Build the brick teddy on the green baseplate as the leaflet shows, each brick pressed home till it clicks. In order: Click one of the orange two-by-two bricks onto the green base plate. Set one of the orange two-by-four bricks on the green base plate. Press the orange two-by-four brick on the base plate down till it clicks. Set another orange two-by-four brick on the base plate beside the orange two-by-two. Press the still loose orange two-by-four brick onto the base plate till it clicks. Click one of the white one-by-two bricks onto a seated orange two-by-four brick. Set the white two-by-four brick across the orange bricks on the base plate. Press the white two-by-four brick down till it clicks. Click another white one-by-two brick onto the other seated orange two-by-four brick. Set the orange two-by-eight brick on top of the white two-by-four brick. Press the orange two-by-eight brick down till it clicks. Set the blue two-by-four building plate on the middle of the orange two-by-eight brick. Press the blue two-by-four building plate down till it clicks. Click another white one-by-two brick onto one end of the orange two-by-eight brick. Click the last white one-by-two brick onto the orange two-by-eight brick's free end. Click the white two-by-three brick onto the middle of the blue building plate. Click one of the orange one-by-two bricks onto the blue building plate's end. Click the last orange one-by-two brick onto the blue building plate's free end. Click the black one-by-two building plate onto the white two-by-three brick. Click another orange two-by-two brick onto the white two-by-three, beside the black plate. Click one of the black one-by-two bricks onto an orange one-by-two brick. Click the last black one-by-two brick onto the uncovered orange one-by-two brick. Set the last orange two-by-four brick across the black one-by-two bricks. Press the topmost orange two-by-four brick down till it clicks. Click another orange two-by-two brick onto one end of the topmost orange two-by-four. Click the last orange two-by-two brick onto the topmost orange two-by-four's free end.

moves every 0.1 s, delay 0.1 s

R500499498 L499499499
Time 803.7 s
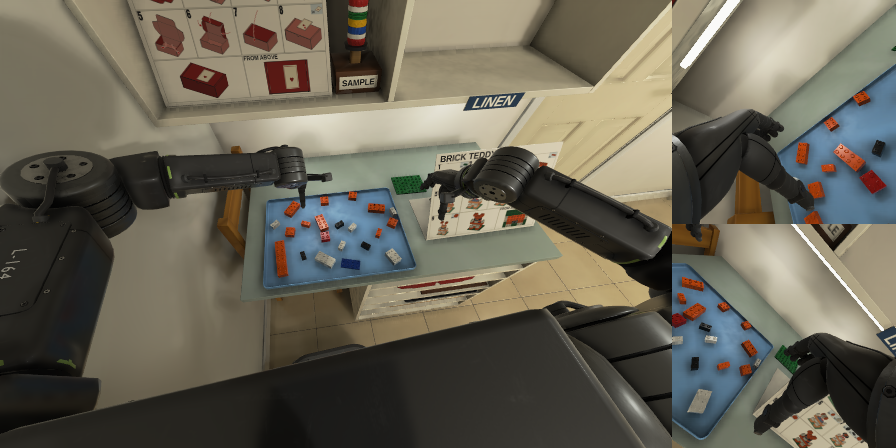C557 R561609339500600500480500598081t513490603i518589604m503590605r489590602l476588586e622570265 L475621357500600500520500402081t513510603i518411604m503410605r489410602l476412586e417555295 E489556

R498493496500498500500e502490502
R494483491500495500500e506472503
R489468485500492500500e508463502
R485455478500490500500e506468501
R482445474500489500500e503480501
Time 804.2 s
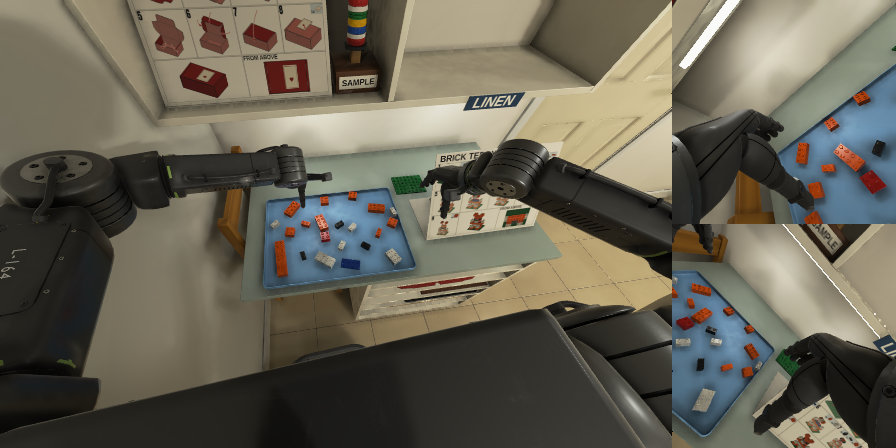C557 R559602336500600500475500597081t513490603i518589604m503590605r489590602l476588586e623564266 L475621357500600500520500402081t513510603i518411604m503410605r489410602l476412586e417555295 E489556

R480441472500488500500e502481503
R480439471500487500500e501472505
R480440471500487500500
R480440471500487500500
R480440471500487500500
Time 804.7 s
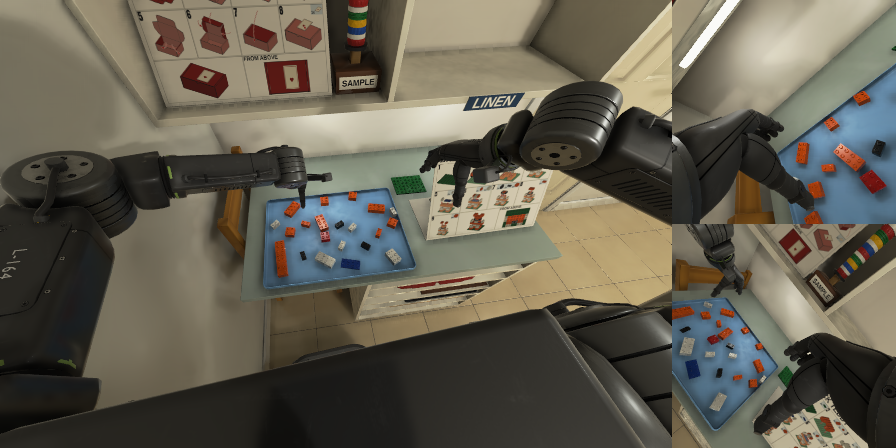C557 R551578325500600500458500591081t513490603i518589604m503590605r489590602l476588586e624553267 L475621357500600500520500402081t513510603i518411604m503410605r489410602l476412586e417555295 E489556

R482446474499488500500
R485456479499489500500
R490470486499492501500
R494484492500495501500
hold
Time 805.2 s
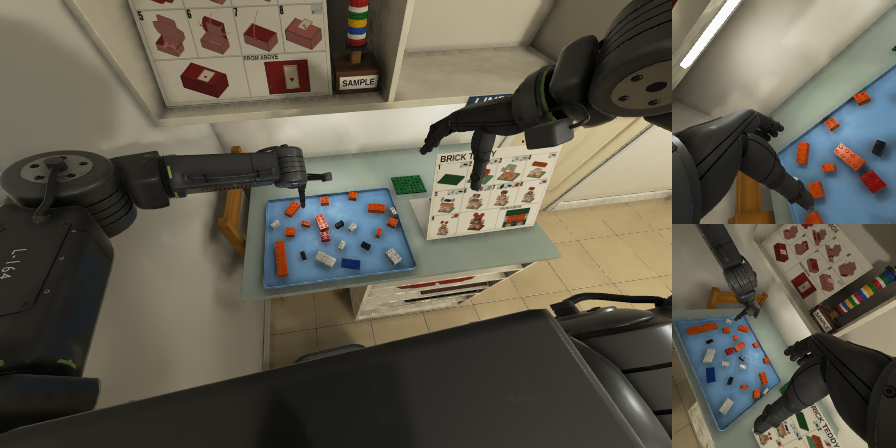C556 R545559317500600500445500583081t513490603i518589604m503590605r489590602l476588586e624535266 L475620358500600500520500402081t513510603i518411604m503410605r489410602l476412586e417555295 E489556

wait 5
R499499498
hold
hold
R499499498
Li499500500m500507500r500502500
Li497500500m500525495r500521500l501508504
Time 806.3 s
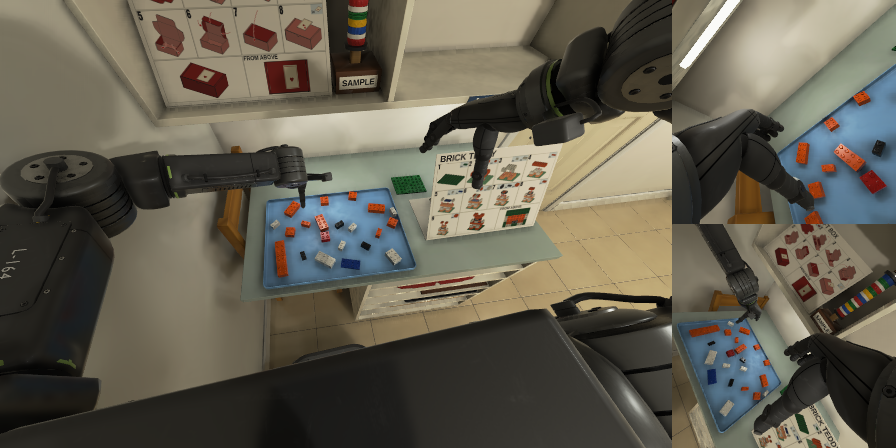C557 R544558316500600500444500583081t513490603i518589604m503590605r489590602l476588586e623534265 L475621357500600500520500402081t513510603i518411604m503410605r489410602l476412586e417555295 E489556

Li496500500m501544478r501546487l503534504
Li496500500m502542461r502549465l506552486
Lm501524465r502530458l505542463
Lr501510471l502519464
Lr501502489l500501480
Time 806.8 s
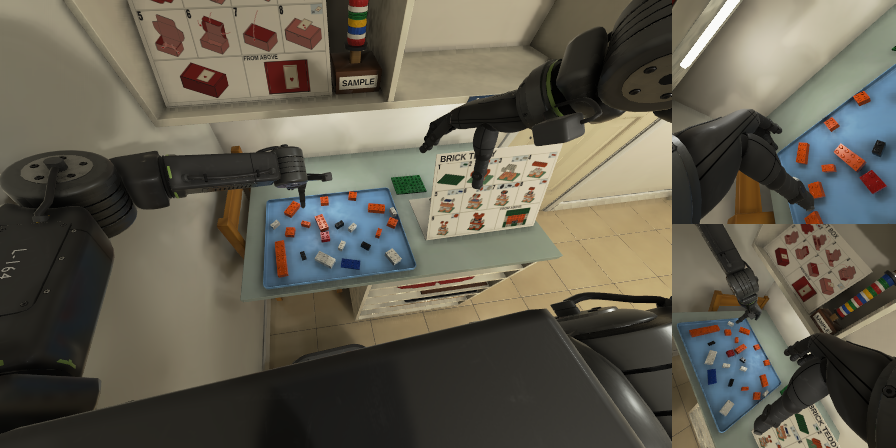C557 R544558316500600500444500583081t513490603i518589604m503590605r489590602l476588586e623534265 L475621357500600500520500402061t513510603i513412604m505462569r491465570l482466572e417555295 E489556

Lm500501498r500500497l500499493
Lr500500496l501500497 B500500499
Lr500500497 B501500495
Ll500500499 B502499486
B504498476
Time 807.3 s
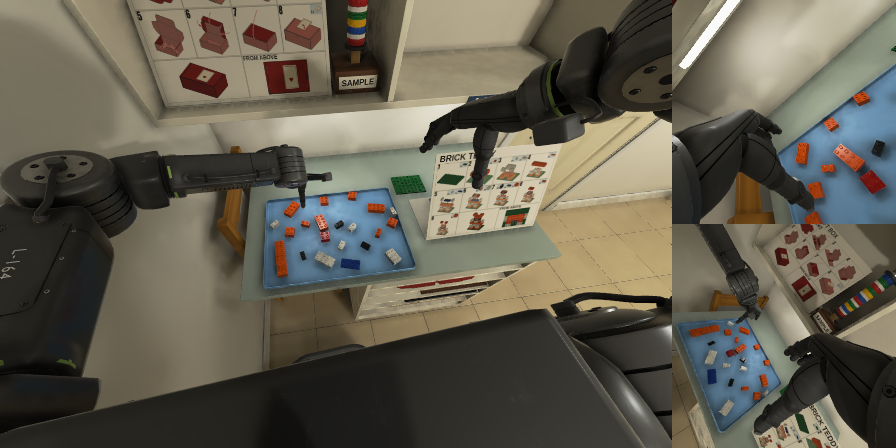C556 R544558316500600500444500583081t513490603i518589604m503590605r489590602l476588586e624534265 L475621357500600500520500402060t513511603i513412604m505464563r492466556l482467551e417555295 E489556

B505497466
B506496457
B507495448
B509494440
B510494433
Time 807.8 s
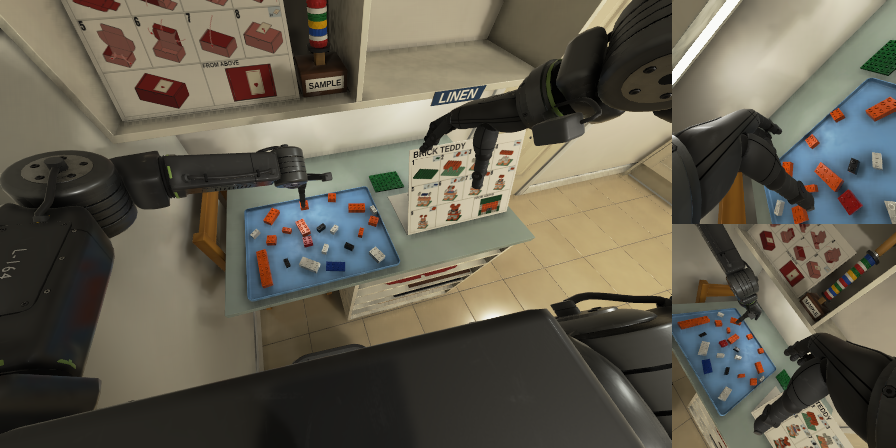C557 R544558316500600500444500583081t513490603i518589604m503590605r489590602l476588586e624534265 L475621357500600500520500402060t513511603i513412604m505464563r492467556l482467550e417555295 E489556

B510493428
B511492423
B512492419
B512492415
R500499498 B512492414
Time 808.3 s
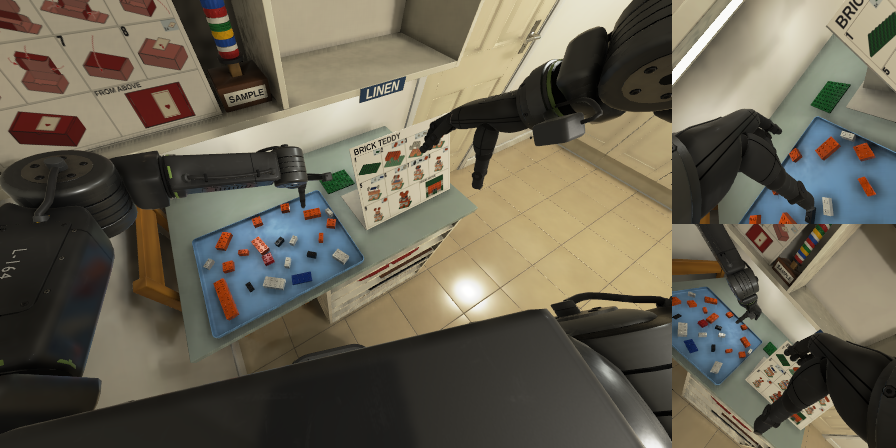C556 R544558316500600500444500583081t513490603i518589604m503590605r489590602l476588586e624534265 L475621357500600500520500402060t513511603i513412604m505464563r492467556l482467550e417555295 E489556

B512492414
B512492415
B512492416
B511492419
B511492423
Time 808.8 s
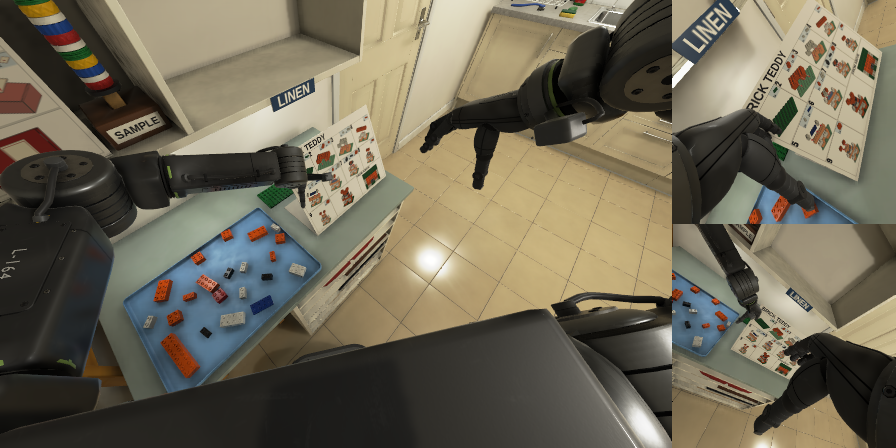C557 R544558316500600500444500583081t513490603i518589604m503590605r489590602l476588586e624534265 L475621357500600500520500402060t513511603i513412604m505464563r492467556l482467550e417555295 E489556

B510493429
B509494436
B508495443
B507495450
B506496459
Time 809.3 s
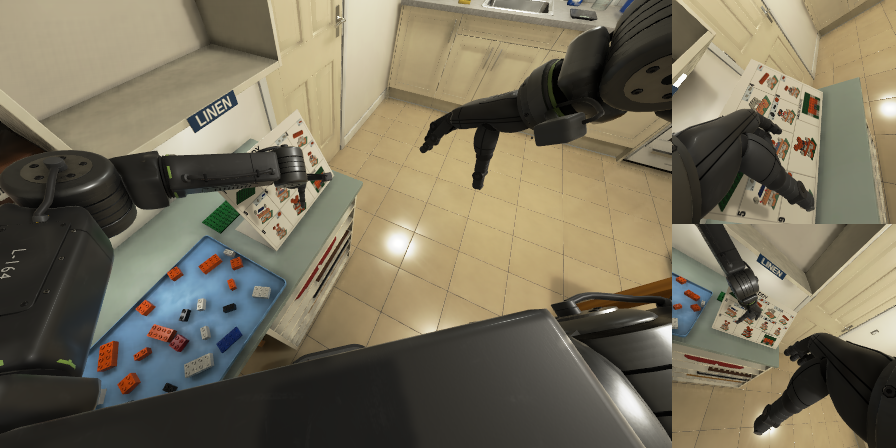C557 R544558316500600500444500583081t513490603i518589604m503590605r489590602l476588586e623534265 L475621357500600500520500402060t513511603i513412604m505464563r492467556l482467550e417555295 E489556

B505497468
B504499478
B502499488
hold
hold
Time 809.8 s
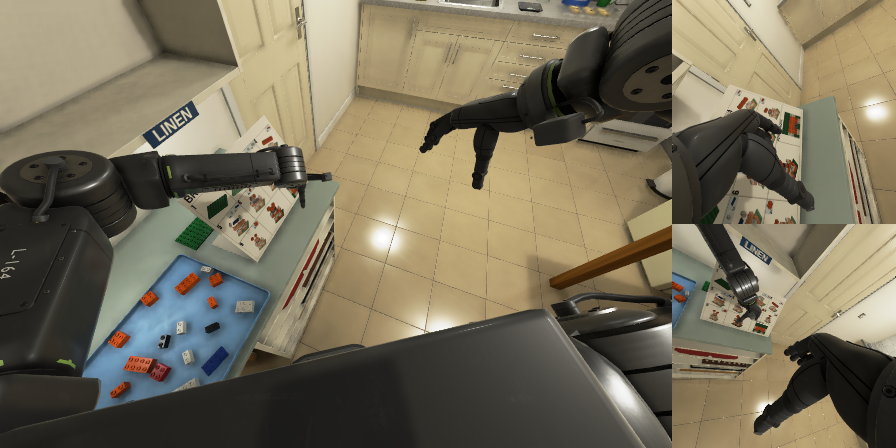C557 R544558316500600500444500583081t513490603i518589604m503590605r489590602l476588586e623534265 L475621357500600500520500402060t513511603i513412604m505464563r492467556l482467550e417555295 E489556

hold
hold
L500500499
hold
hold
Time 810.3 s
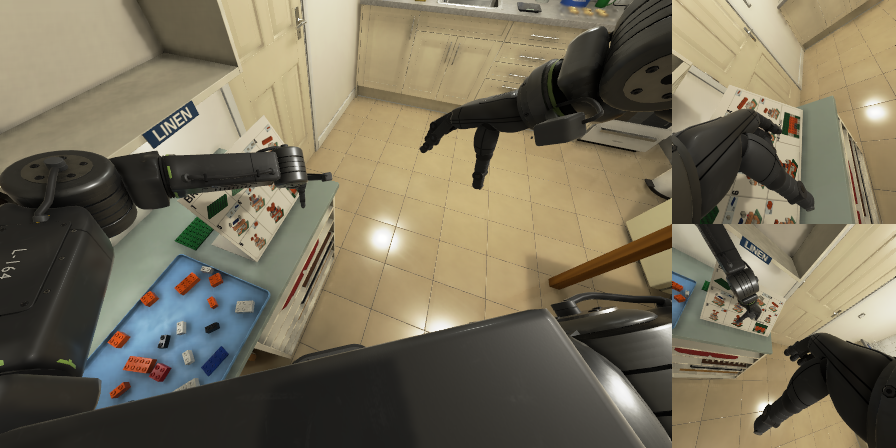C556 R544558316500600500444500583081t513490603i518589604m503590605r489590602l476588586e623534265 L475621357500600500520500402060t513511603i513412604m505464563r492467556l482467550e417555295 E489556

hold
E508499
E530496
E563491
E598486
E625483
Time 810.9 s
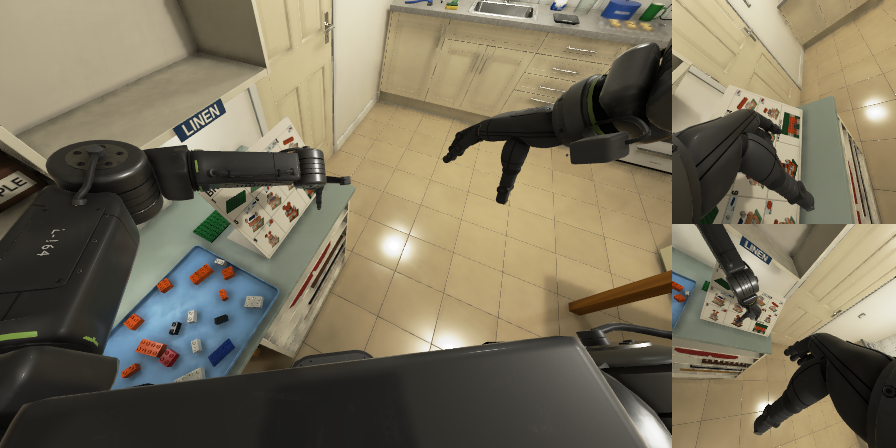C555 R556559309500600500456500590081t513490603i518589604m503590605r489590602l476588586e627535247 L493621359500600500506500400060t513511603i513412604m505464563r492467556l482467550e427555306 E497555

E639481
E638481
E621483
E591487
E554492
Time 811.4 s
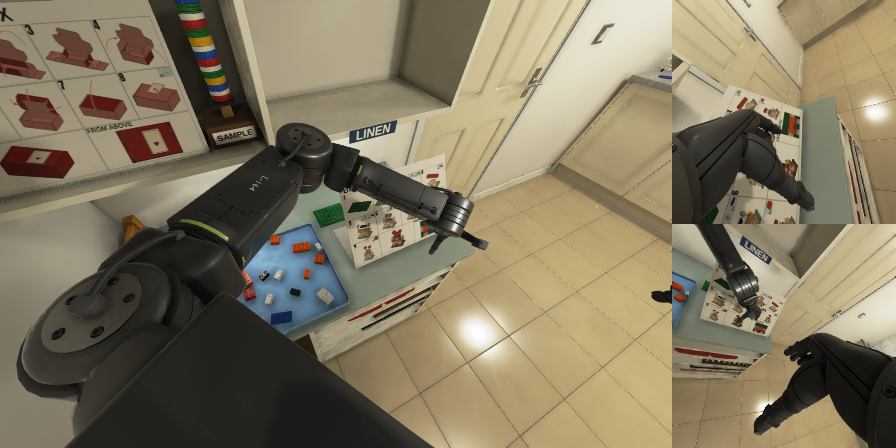C550 R592561256500600500521500598081t513490603i518589604m503590605r489590602l476588586e610536164 L575623335500600500442500418060t513511603i513412604m505464563r492467556l482467550e490557334 E535550

hold
hold
hold
hold
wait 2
L495499501t500496501i500504501
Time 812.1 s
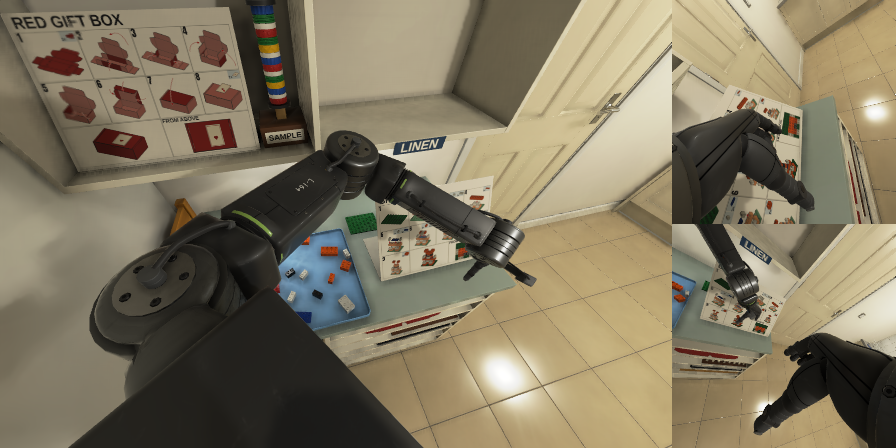C549 R595561243500600500534500594081t513490603i518589604m503590605r489590602l476588586e600537149 L588623323500600500432500427060t513511603i513412604m505464563r492467556l482467550e504558334 E543549

L485498505500498500500t500491501i500510501
L471497511500495500500t500488501i500512501
L454497517500493500500t500487500i500509499
L441496522500492500500t500488500i500508499
L434495525500492500500t500498500i500501500
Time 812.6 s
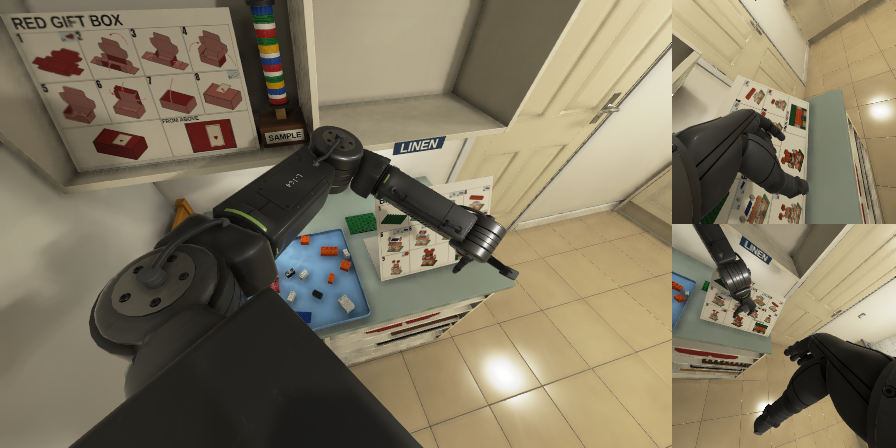C549 R595561243500600500534500594081t513490603i518589604m503590605r489590602l476588586e600537149 L578623327500600500436500423038t513496605i513427605m505464563r492467556l482467550e497557338 E543549

L431495526500492500500t500488499i501511499m500500498r500500498l500500499
L431495526500492500500t500497500i500504500m500499500r500499500l501500500
L431496526500491501500t500497500
L431495526500491501500m500500501r500500501l500500501
L431495526500491501500
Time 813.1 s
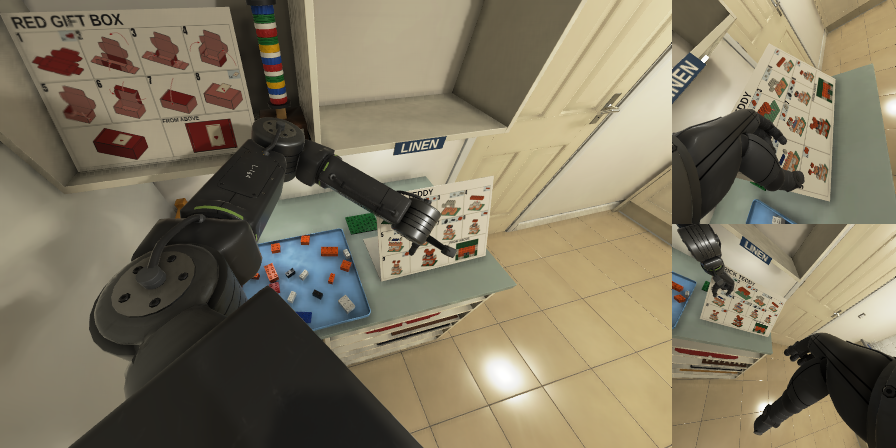C549 R595561243500600500534500594081t513490603i518589604m503590605r489590602l476588586e600537149 L550621338500600500446500416028t513488604i513433605m505463562r492466556l483467550e471556345 E543549

L431495526500491500500
L431496525499491500500
L431496525500492500500
L435496524500492501500
L445496520500493501500
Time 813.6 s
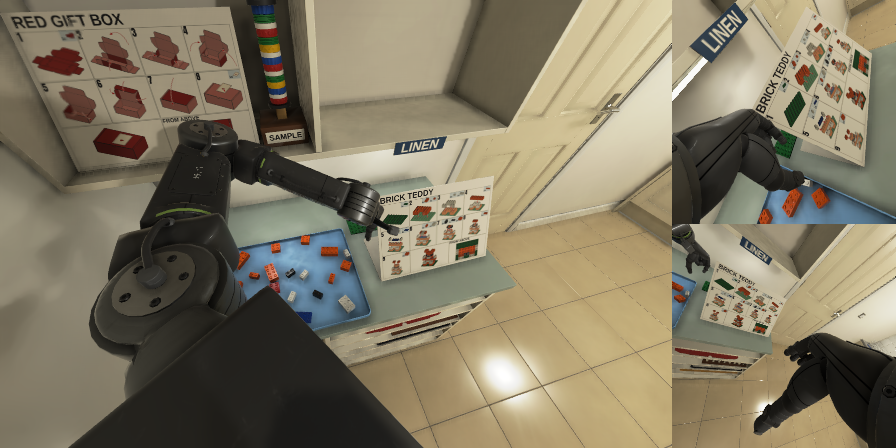C549 R595561243500600500534500594081t513490603i518589604m503590605r489590602l476588586e601537149 L522619349501600500456500410028t513488605i513433605m505463563r492466556l482467550e442556341 E543549

L460497514500494501500
L477498508500496501500
hold
hold
hold
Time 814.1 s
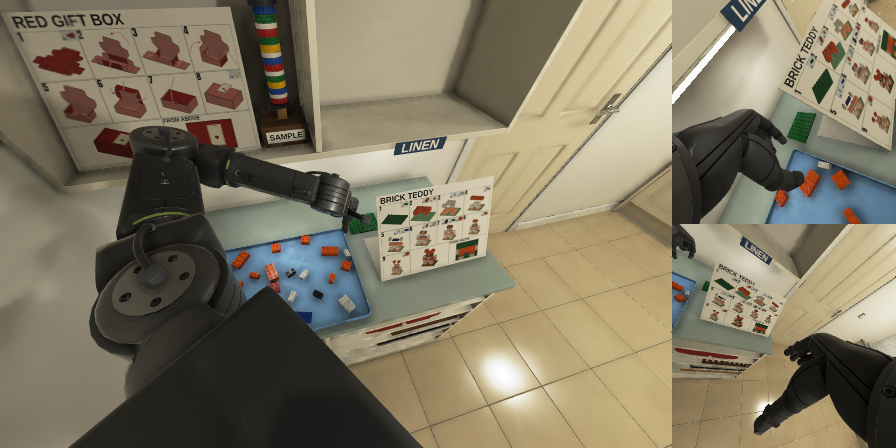C549 R595561243500600500534500594081t513490603i518589604m503590605r489590602l476588586e601537149 L509618354500600500463500407028t513488605i513433605m505463563r492466556l482467550e426555335 E543549

hold
hold
R499501499 L499501499
R499506499e500506500 L499506499e500506500
R499513499e500513500 L499513499e500513500
R499520499e500521500 L500520499e500521500
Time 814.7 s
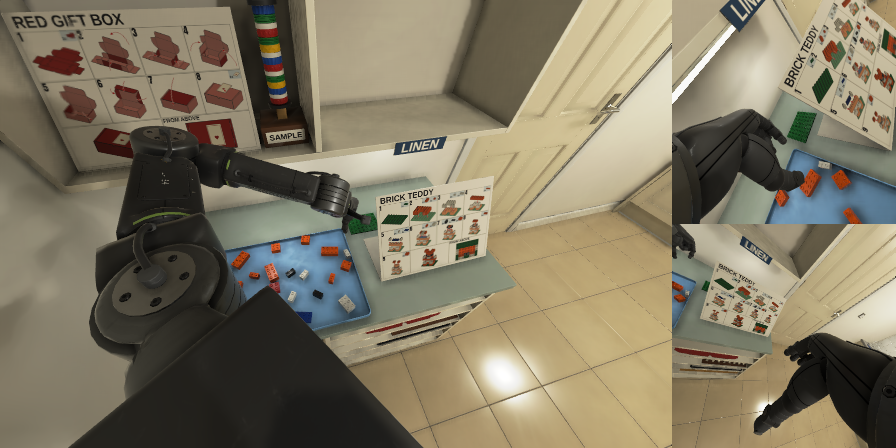C549 R595561243500600500534500594081t513490603i518589604m503590605r489590602l476588586e601537149 L509619354500600500463500407028t513488605i513433605m505463563r492466556l482467550e427555335 E543549

R500526499e500526500 L500526499e501525500
R500532499e501531500 L500532499e502528501
R499531499e501530500 L499531499e501528501
R499529499e501528500 L499529499e501527500
R499523499e500523500 L499523499e500524500
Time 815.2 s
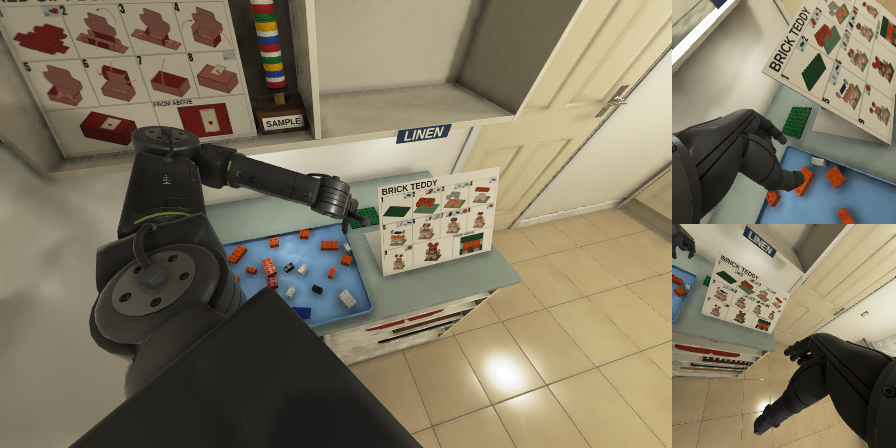C549 R595562243500600500534500594081t513490603i518589604m503590605r489590602l476588586e601538149 L509620354500600500463500407028t513488605i513433605m505463563r492466556l482467550e427555335 E543549

R499523499e500523500 L499523500e500524500
R499523499e499523500 L499522500e500524500
R499527499e500526500 L500526500e500527500
R499526499e500526500 L500525499e501525500
R499526499e500526500 L500526499e501526500
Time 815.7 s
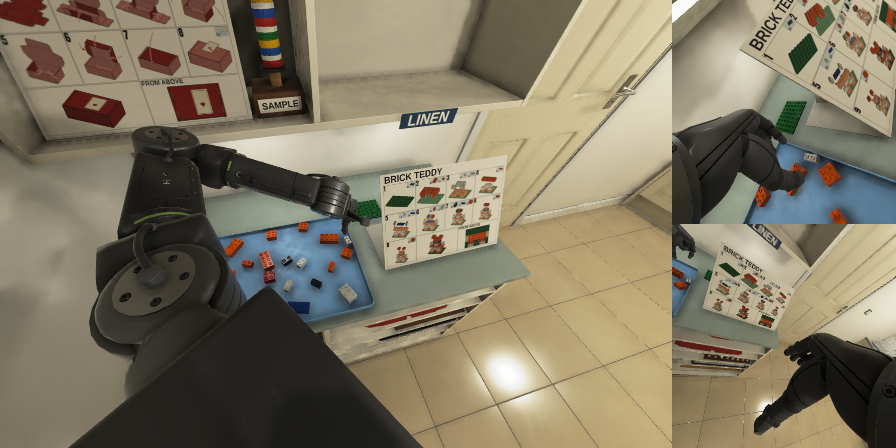C549 R595563243500600500534500594081t513490603i518589604m503590605r489590602l476588586e601538149 L509620354500600500463500407028t513488605i513433605m505463563r492466556l482467550e427555335 E543549

R499525499e500526500 L499525499e500525500
R499526499e500526500 L499526499e500527500
R499525499e500525500 L499526499e500527500
R500525499e500525500 L499525499e500526500
R500524499e500524500 L500523499e500525500
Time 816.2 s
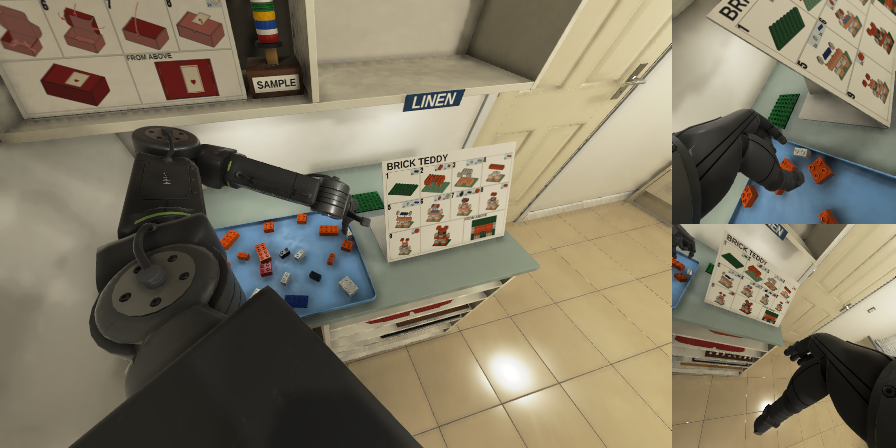C549 R595563243500600500534500594081t513490603i518589604m503590605r489590602l476588586e601538149 L509620354500600500463500407028t513488605i513433605m505463563r492466556l482467550e427555335 E543549

R500523499e500523500 L500522500e500523500
R499521499e499521500 L500521499e500522500
R499518499e498519500 L499519499e499523500
R499513499 L499513499e499519499
Le499509500
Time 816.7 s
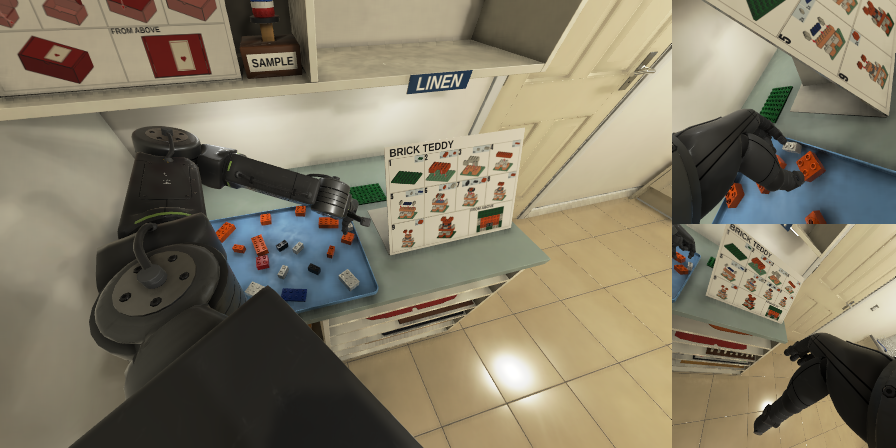C549 R595562243500600500534500594081t513490603i518589604m503590605r489590602l476588586e601538149 L509619354500600500463500407028t513488605i513433605m505463563r492466556l482467550e427555335 E543549

hold
hold
hold
hold
L500504499
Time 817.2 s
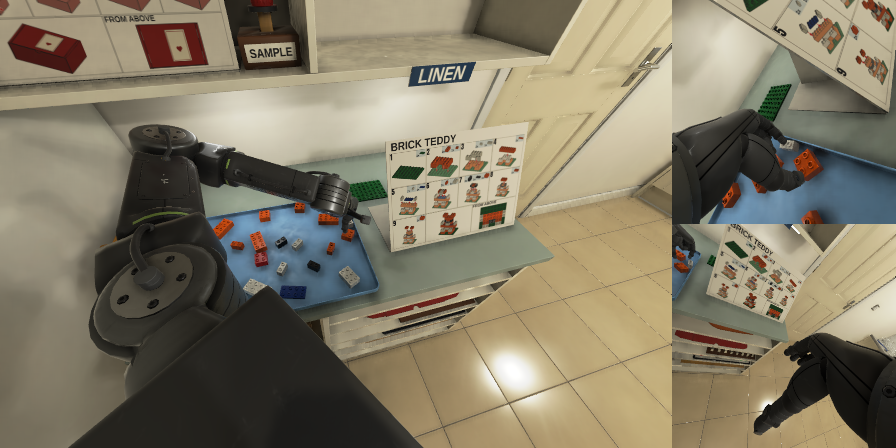C549 R595561243500600500534500594081t513490603i518589604m503590605r489590602l476588586e601537149 L509618354500600500463500407028t513488605i513433605m505463563r492466556l482467550e426554335 E543549

L500514499
L500524498500499499500
L500530499
L500527499
L499517499500500500500
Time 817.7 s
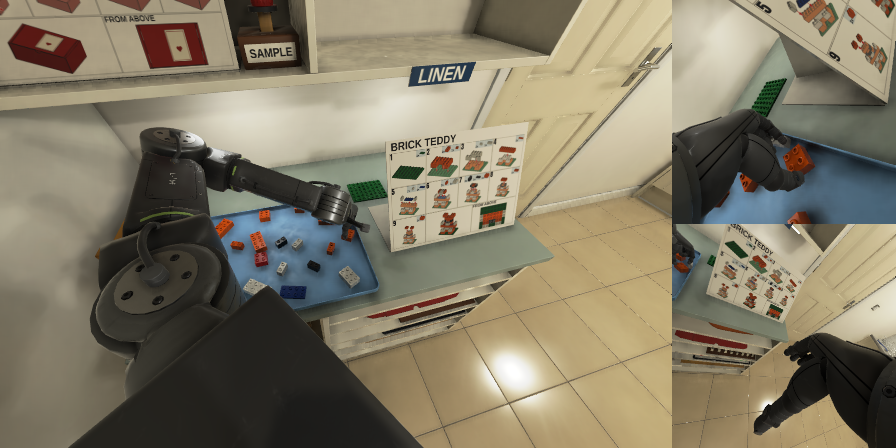C549 R595561243500600500534500594081t513490603i518589604m503590605r489590602l476588586e601537149 L509626354500600500463500407028t513488605i513433605m505463563r492466556l482467550e428556336 E543549

hold
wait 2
Lt500498500i500502500
L500500500t500495500i500505500
L500501500
Lt500495500i500505500
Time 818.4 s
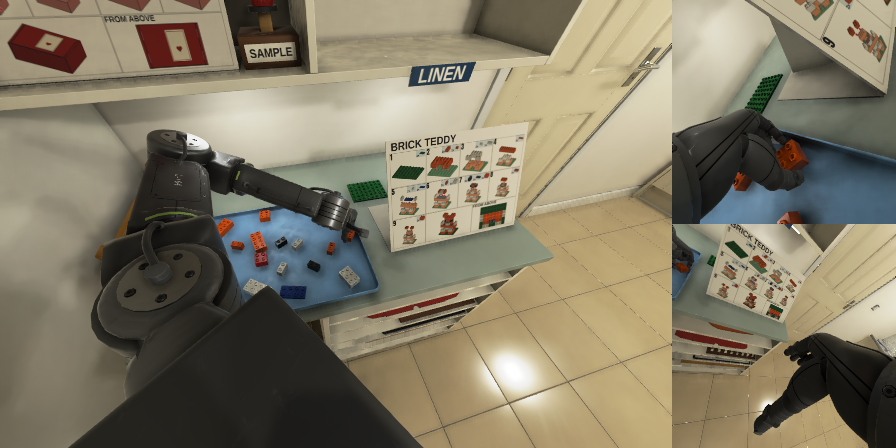C549 R595561243500600500534500594081t513490603i518589604m503590605r489590602l476588586e601537149 L509629354500600500463500407025t513487605i513435605m505464563r492466556l482467550e429558336 E543549

L499501499t500496500i500505500
Lt500496500i500505500
L499499499t500496500i500503500
L500492499t500491498i501509498m500500499r500500499l500500499
L500483500t502479494i503521493m500500497r500500497l500500498
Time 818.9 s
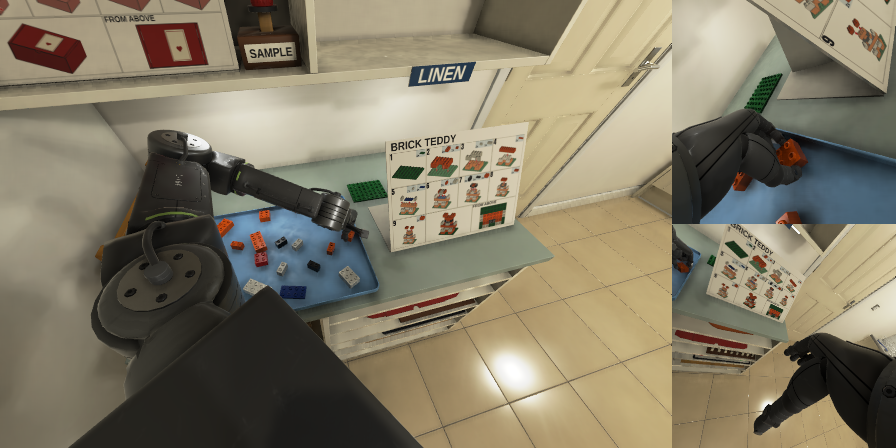C549 R595561243500600500534500594081t513490603i518589604m503590605r489590602l476588586e601537149 L509629354500600500463500407017t513481605i513440606m505464562r492466556l482467550e429558336 E543549

L500473505500505500500t503469488i505531487l501500498
L500467513500510500500m500500497r500500497l501500498
R499499499 L500469526500516500500t503469487i505531486m500500497l501500498
L501476537500519500500r500500498
L501484545500521500500m500500497r500500498l500500498
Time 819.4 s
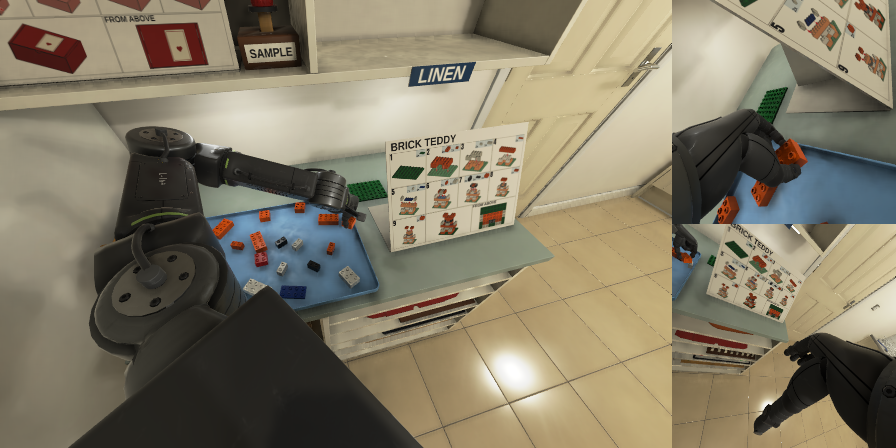C549 R595561243500600500534500594081t513490603i518589604m503590605r489590602l476588586e601537149 L510619359500600500452499412014t513479604i512442605m505464558r492466552l483467547e425555334 E543549

L501490549500522499500
L501493551501523499500m500500498r500500498l500500498
L501495551501523499500m500500498r500500498
L503496551501524500500
L506498550501524500500m500499498r500499498l500499499
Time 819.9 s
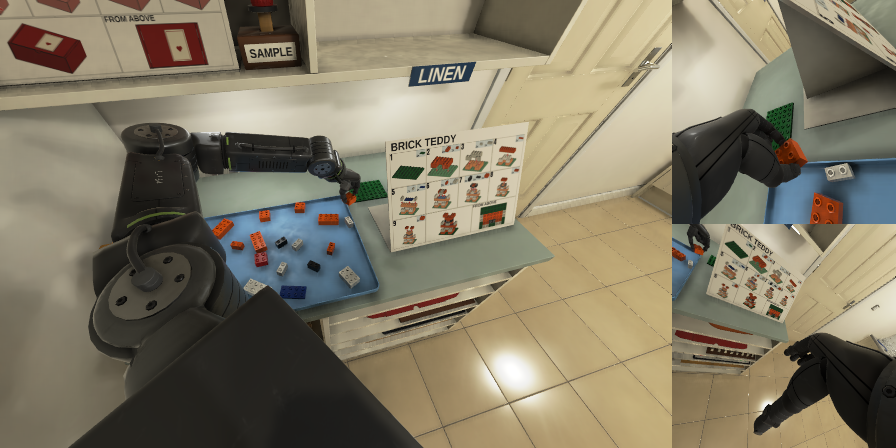C549 R595561243500600500534500594081t513490603i518589604m503590605r489590602l476588586e601537149 L510615380500600499427499432014t513479604i513441605m505463554r492467549l482467545e426553334 E543549

L514498548501524500500
L522499544501523499500
L531499538501522499500
L536501533501521499500r499499499l500499499
L537505528501519500500
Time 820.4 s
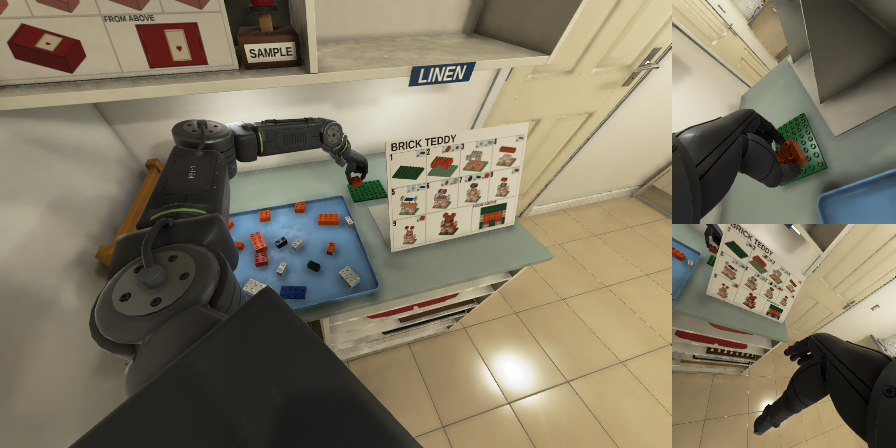C549 R595561243500600500534500594081t513490603i518589604m503590605r489590602l476588586e601537149 L518615399500600499408500460015t513479604i513441605m505462553r492466548l482466544e441555341 E543549

L534512523501516500500
L524517514501511500500
L513520506
L504516500
hold
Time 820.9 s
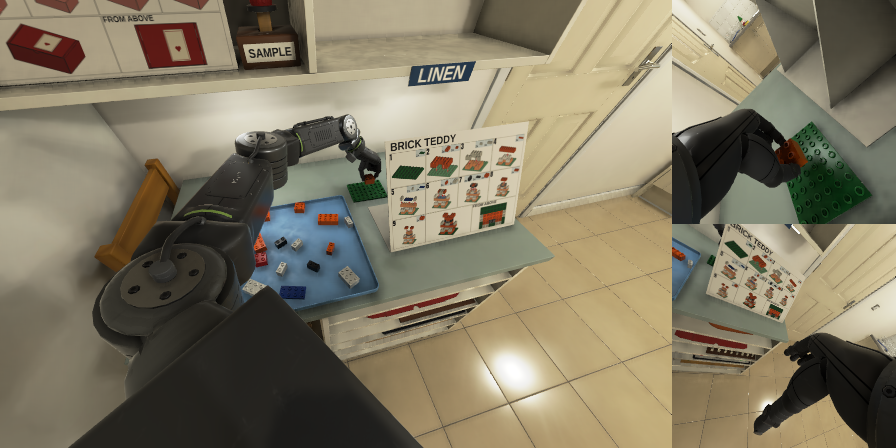C549 R595561243500600500534500594081t513490603i518589604m503590605r489590602l476588586e600537149 L529620407500600499403500477015t513479604i513441605m505462553r491465547l482465543e464562344 E543549

hold
hold
hold
L498506498500502500500
L497511498500503500500
L497515498
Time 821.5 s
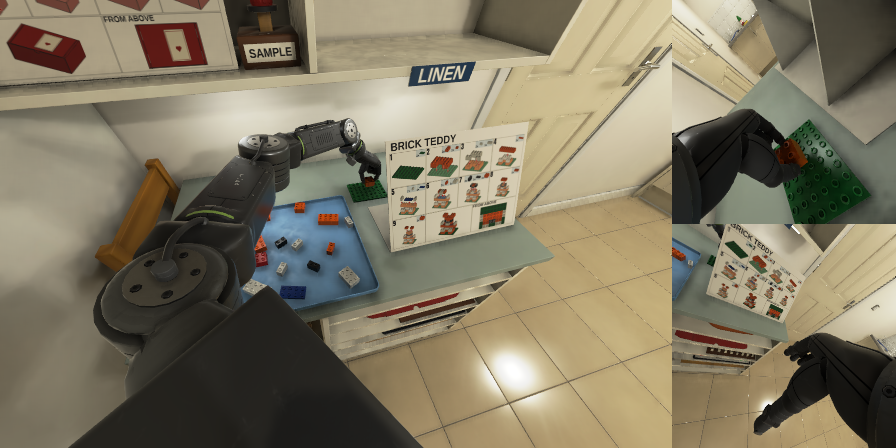C549 R595561243500600500534500594081t513490603i518589604m503590605r489590602l476588586e600537149 L529622407500600500403500477015t513479604i513441605m505462553r491465547l482465543e465564344 E543549

L499514498
L500512498
L499509499
hold
hold
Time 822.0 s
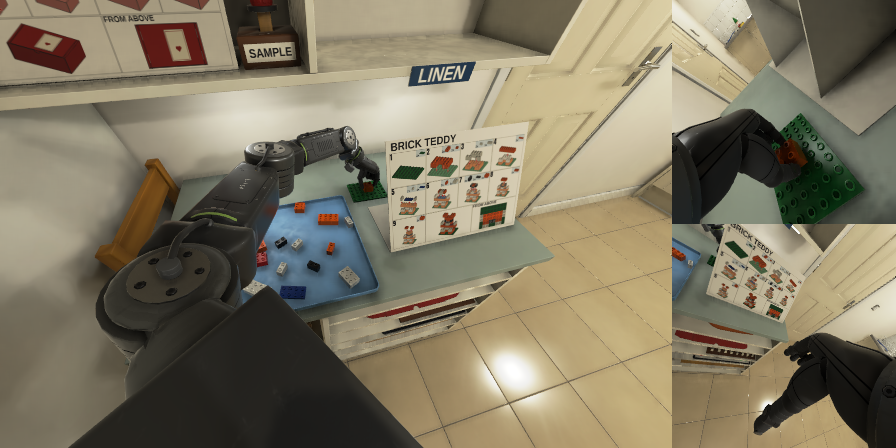C549 R595561243500600500534500594081t513490603i518589604m503590605r489590602l476588586e600537149 L528628407500600500402500479015t513479604i513441605m505462553r491465547l482465543e467567344 E543549

hold
hold
L499503499
L499505499
L499508499
L499510499
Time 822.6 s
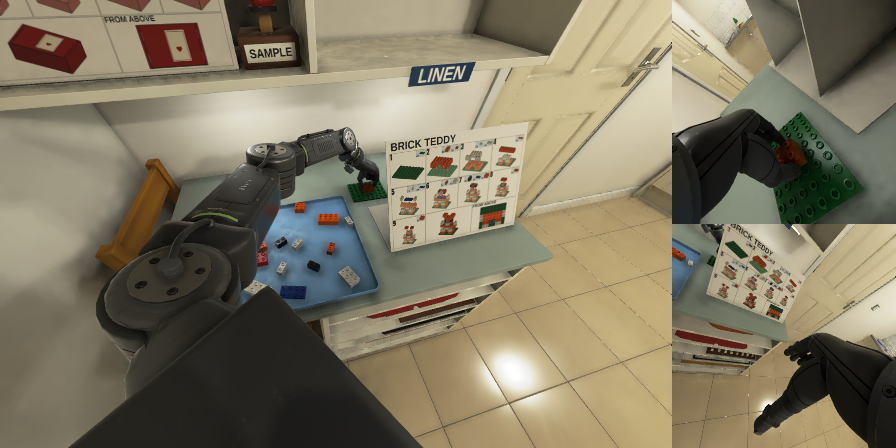C549 R595561243500600500534500594081t513490603i518589604m503590605r489590602l476588586e601537149 L528629407501600500402501479015t513479604i513441605m505462553r491465547l482465543e467567344 E543549

L499510499
hold
L499507499
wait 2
L499503499
L499499499
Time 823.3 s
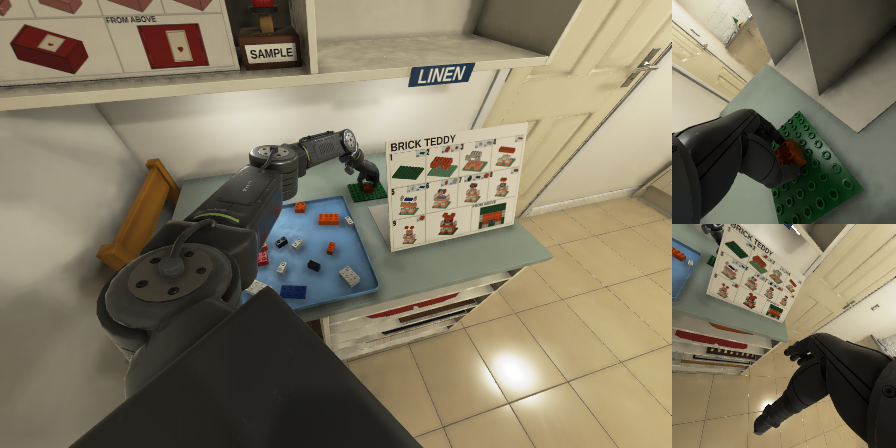C549 R595561243500600500534499594081t513490603i518589604m503590605r489590602l476588586e601537150 L529630408501600500402501479015t513479604i513442605m505462553r491465547l482465543e469568344 E543549

L499493499
L499485499
L498474499
L495467498
L481471495
